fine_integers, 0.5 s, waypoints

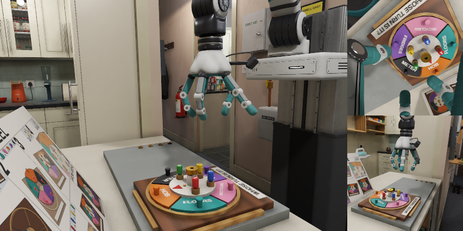R 509 170 230, 0 0 -100, 100 -1 0, 70, tips 0 -43 147, 111 -36 131, 25 35 146, -25 35 146, -112 -36 130. Base. Camera 827 670 319, -39 -90 -16, -92 40 -3
50917,17044,23036,-22269,-22157,17,6979,0,-4281,14667,11106,-3607,13088,2526,3463,14650,-2540,3473,14650,-11182,-3623,13018,0,0,0

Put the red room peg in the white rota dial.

done
